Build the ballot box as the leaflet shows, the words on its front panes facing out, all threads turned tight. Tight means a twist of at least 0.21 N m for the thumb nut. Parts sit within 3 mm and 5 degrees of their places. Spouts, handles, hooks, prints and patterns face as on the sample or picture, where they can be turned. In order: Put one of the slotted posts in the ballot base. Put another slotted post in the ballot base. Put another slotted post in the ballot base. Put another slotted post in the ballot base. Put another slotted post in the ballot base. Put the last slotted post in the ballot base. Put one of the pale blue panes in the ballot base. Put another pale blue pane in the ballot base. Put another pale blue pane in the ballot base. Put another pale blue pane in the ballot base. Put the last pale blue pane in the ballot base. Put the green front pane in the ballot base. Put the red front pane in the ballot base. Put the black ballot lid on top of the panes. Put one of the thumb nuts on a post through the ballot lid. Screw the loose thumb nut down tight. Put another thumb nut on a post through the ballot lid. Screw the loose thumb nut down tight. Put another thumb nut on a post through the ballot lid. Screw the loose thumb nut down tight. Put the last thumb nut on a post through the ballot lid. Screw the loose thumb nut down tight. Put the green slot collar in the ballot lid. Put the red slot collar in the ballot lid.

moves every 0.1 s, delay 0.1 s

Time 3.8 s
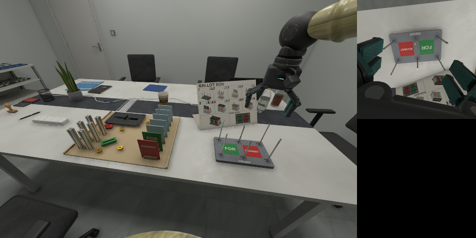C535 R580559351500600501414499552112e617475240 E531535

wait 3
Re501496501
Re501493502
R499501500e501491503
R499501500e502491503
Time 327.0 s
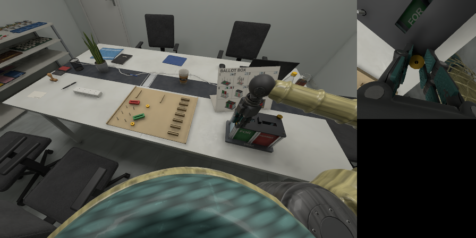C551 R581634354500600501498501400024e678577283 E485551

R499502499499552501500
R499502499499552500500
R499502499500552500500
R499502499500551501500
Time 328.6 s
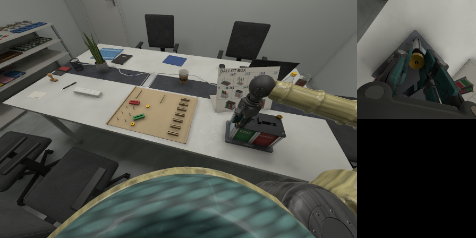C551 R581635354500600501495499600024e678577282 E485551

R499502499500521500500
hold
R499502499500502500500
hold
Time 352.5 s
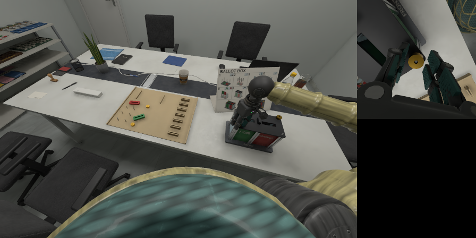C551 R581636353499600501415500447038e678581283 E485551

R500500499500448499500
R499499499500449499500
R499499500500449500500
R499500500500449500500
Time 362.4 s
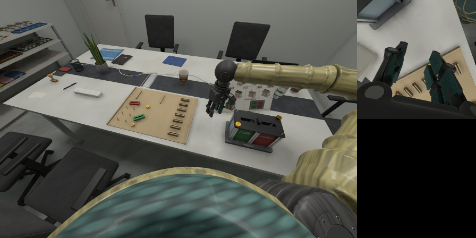C551 R544629372500600500411500454044e654559329 E485551

R450503525501488500500
R449503524501488500500e457490543
R450503524501487501500e456494539
R450503525500487501500e456495536
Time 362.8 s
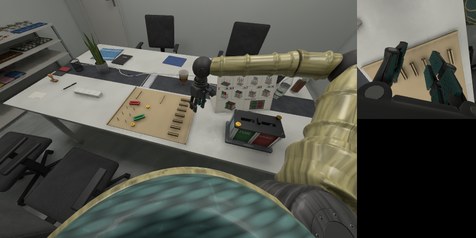C551 R522631383500600500422500437044e635554349 E485551

R450503525500488501500e453496534
R450503525501488501500e451497531
R450503525501488501500e452498528
R450503525501488501500e453500525
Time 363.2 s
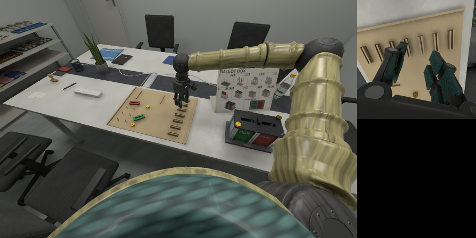C551 R500632394500600499435500424044e613552363 E485551

R450503525501487500500e450502524
R450503525501487500500e451503521
R450503526501488501500e451503518
R451503525501488501500e450505516
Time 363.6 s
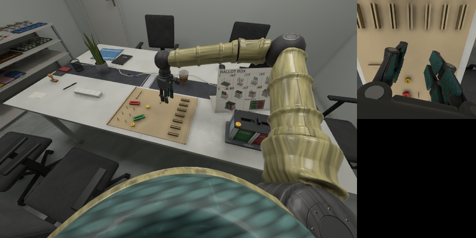C551 R478633405500600499450500413044e591553373 E485551

R451503525501487500500e450507514
R452503525501487500500e449508512
R455505523501487501500e453508509
R463507519501486501500e461508506
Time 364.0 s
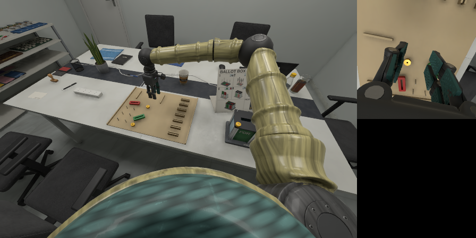C551 R457635416500600499469499405044e569557378 E485551

R471511515501486501500e470511504
R474521514501488501500e470516504
R475531514501490501500e471519503
R482539510501491500500e478523502
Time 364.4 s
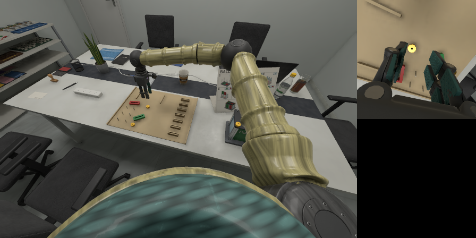C551 R444644422500600499487499401044e554563380 E485551

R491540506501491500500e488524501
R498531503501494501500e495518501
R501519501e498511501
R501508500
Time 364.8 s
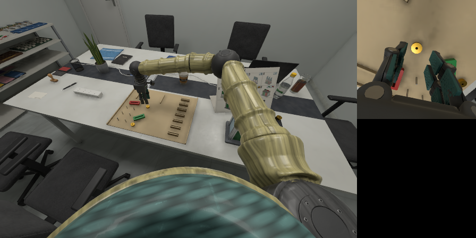C551 R442658423500600500496500400044e550571380 E485551

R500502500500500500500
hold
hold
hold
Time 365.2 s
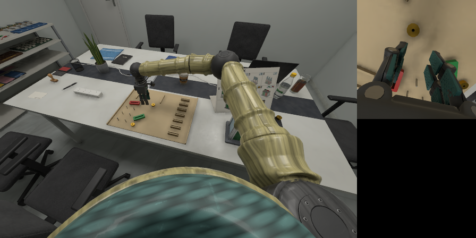C551 R442658423500600500496500400044e550571380 E485551

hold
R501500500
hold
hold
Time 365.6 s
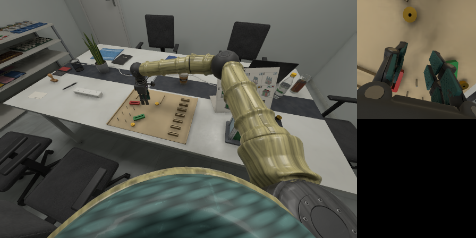C551 R442658424500600500496500400044e550571380 E485551

hold
R505500502500497500500
R510500504500493500500
R515500506500488500500
R517499507500484500500e515503500
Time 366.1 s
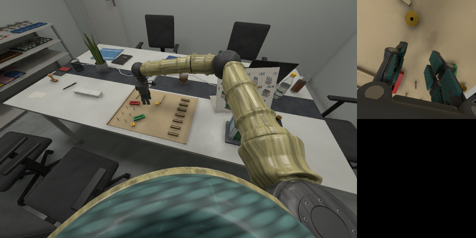C551 R444658425500600500501500400044e552571380 E485551

R518499508500483500500
R518500508500482500500
R517500508500482500500
R517500508500483500500
